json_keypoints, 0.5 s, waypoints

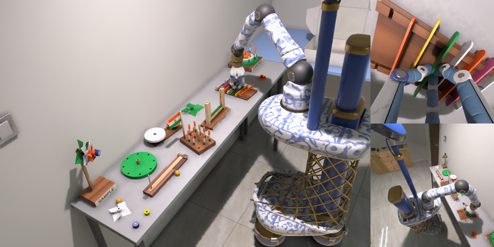R 488 -218 30, 2 0 -100, 99 -13 2, 0, tips 0 -8 146, 5 4 146, -5 4 146. Base. Camera -322 1402 1106, 49 -64 -59, -83 -54 -11
{"arm": {"points": [485.7, -217.4, 150.3, 477.7, -216.4, 30.1, 497.5, -218.9, 30.4], "thumb": [0.0, -8.4, 146.0], "index": [5.0, 4.4, 145.5], "middle": [-5.1, 4.3, 145.7]}, "base": [0.0, 0.0, 0.000]}

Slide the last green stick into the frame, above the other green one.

{"arm": {"points": [484.5, -193.0, 236.1, 457.0, -189.1, 115.7, 515.7, -196.0, 116.5], "thumb": [0.0, 20.0, 125.6], "index": [-26.9, -15.4, 113.3], "middle": [27.4, -16.4, 113.3]}, "base": [0.1, -0.5, 0.000]}
